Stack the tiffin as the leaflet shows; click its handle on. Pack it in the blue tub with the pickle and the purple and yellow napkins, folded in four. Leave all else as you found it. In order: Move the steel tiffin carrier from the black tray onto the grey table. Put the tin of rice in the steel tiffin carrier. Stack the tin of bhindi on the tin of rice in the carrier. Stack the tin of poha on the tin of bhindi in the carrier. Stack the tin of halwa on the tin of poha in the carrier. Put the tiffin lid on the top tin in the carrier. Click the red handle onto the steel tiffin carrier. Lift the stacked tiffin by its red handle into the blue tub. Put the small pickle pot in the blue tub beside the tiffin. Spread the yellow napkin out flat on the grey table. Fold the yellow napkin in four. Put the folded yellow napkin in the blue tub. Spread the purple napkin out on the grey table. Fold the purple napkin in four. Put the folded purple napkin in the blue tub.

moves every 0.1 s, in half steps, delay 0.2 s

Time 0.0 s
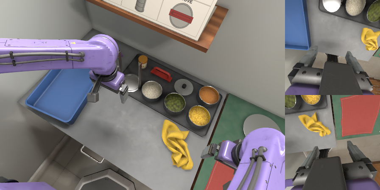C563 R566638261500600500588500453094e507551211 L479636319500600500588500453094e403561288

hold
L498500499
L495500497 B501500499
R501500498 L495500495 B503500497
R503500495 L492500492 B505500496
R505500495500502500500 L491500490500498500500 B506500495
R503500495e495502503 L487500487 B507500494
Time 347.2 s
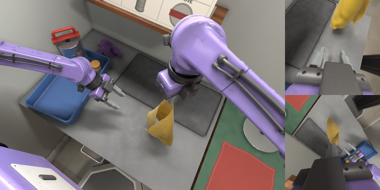C563 R525606300500600500413500451001e574564233 L485661323561577480469501405051e374586326

R497500505500468500500
R499500502500480500500
hold
hold
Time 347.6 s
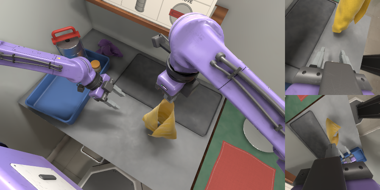C563 R524606301500600500427500432001e574566235 L485661323561577480469501405051e374586326

hold
hold
hold
hold
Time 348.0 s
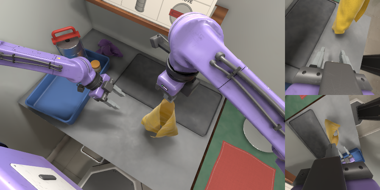C563 R524606301500600500429500430001e574566235 L485661323561577480469501405051e374586326

hold
hold
hold
hold
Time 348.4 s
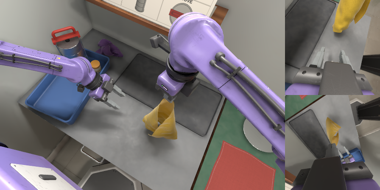C563 R524606301500600500429500430001e574566235 L485661323561577480469501405051e374586326

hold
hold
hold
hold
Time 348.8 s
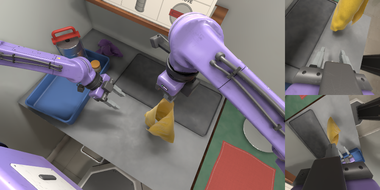C563 R524606301500600500429500430001e574566235 L485661323561577480469501405051e374586326

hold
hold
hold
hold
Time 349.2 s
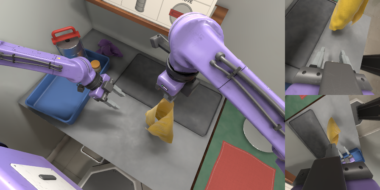C563 R524606301500600500429500430001e574566235 L485661323561577480469501405051e374586326

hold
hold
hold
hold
